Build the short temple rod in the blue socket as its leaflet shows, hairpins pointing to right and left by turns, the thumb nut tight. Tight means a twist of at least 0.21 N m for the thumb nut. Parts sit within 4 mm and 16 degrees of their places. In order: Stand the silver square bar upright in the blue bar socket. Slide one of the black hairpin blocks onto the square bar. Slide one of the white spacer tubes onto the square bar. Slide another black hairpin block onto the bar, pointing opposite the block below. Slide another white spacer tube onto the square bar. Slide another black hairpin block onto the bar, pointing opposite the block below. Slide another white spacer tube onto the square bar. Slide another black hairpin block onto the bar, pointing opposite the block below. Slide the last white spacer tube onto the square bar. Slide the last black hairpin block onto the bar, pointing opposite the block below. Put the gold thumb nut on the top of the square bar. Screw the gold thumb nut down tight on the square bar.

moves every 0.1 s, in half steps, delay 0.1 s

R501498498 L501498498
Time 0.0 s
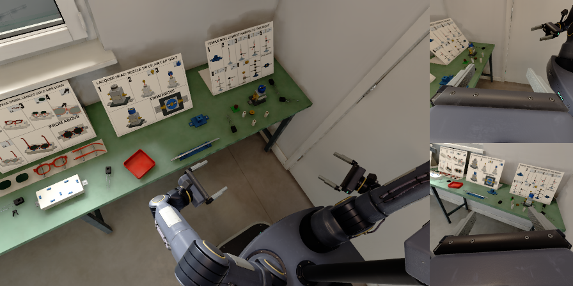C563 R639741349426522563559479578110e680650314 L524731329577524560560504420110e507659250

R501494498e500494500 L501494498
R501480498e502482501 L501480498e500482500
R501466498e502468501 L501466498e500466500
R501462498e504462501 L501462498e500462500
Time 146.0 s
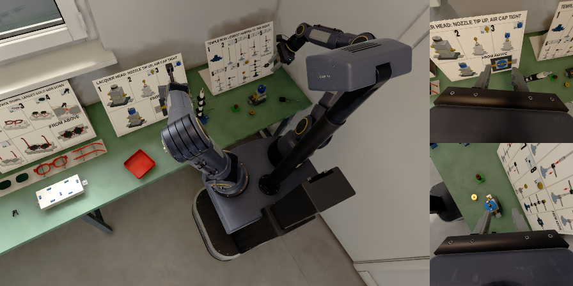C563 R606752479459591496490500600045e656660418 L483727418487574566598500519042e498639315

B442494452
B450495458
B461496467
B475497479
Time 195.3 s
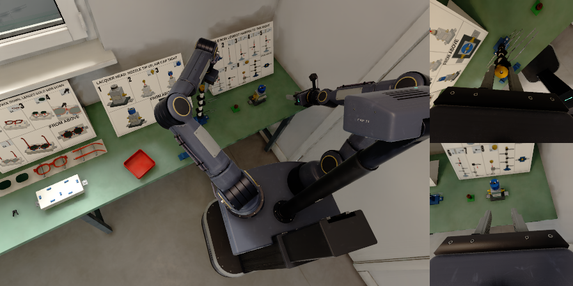C563 R617749440470575559589500546041e660641368 L510739432501600500572500431026e484675358

L498498499502618501500
L501498498502616501500e486528507
L501498498502616501500
L501498498502616501500
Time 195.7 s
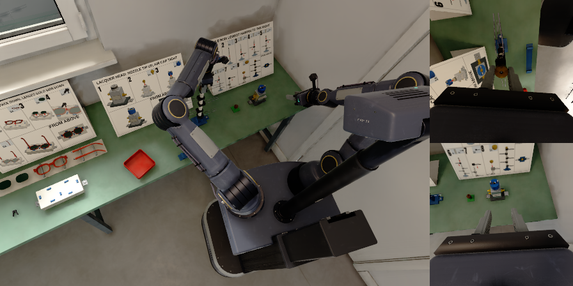C563 R617749440470575559589500546041e660641368 L510739432501600500498500400026e481680358

L501498498502618501500
L501498498502616501500
L501498498502614501500
L501498498502618501500
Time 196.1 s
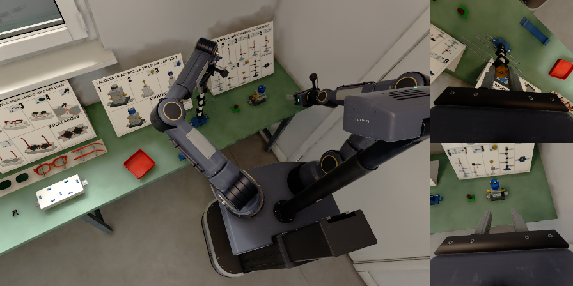C563 R617749440470575559589500546041e660641368 L510739432501600500432501426026e479683359

L501498498501618503500
L501498498501608503500
L501498498500572500500
hold
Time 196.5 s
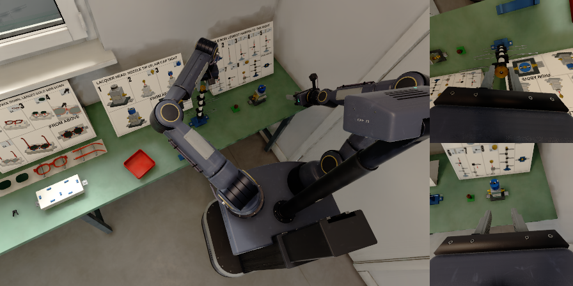C563 R617749440470575559589500546041e660641368 L510739432501600500400501495026e478686360

hold
hold
L501498498500500500514
L501498498500500500512
hold
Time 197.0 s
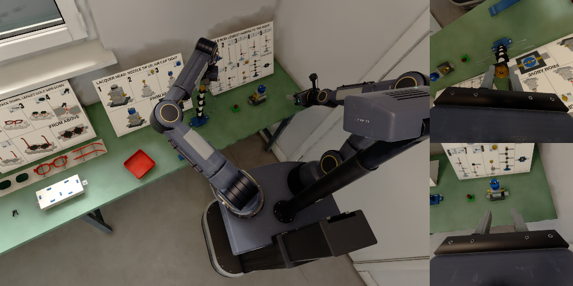C563 R617749440470575559589500546041e660641368 L510739432501600500400501500026e479687360

hold
hold
hold
L501500498500476500500e499504502
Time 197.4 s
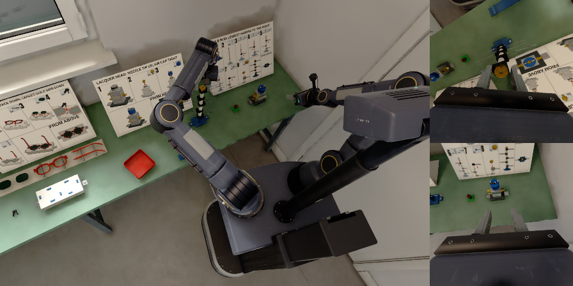C563 R617749440470575559589500546041e660641368 L510739432501600500400501500038e479686360

L501500498500432500500
L499498497500398500500
L501496498500386500500
L501498498500382500500
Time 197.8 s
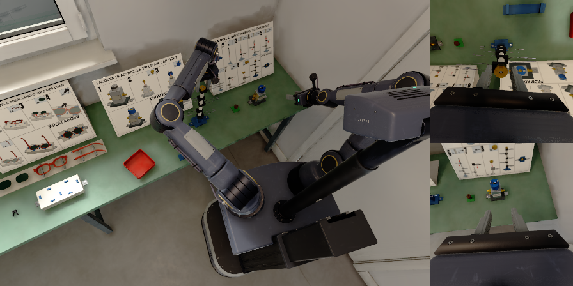C563 R617749440470575559589500546041e660641368 L510739432500600500425501434038e479684359

L501500498500384500500
L501498498500386500500
L501498498501386498500e507488499
L501498498501382498500
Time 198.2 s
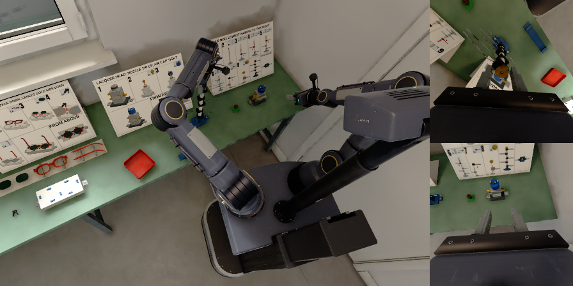C563 R617749440470575559589500546041e660641368 L510739432500600501496501400038e481680359

L501498498501384498500
L501496498500384500500
L501498498500382500500
L501500498498384499500
